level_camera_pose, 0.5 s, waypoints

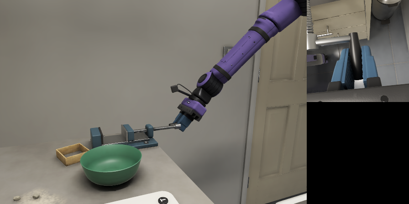R 95 247 752, -61 76 -22, -34 0 94, 15. Camera 1176, 0 21 98, 100 0 0
R524562438439576478466500594015

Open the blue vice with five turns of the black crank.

R532550418439576478467500594010
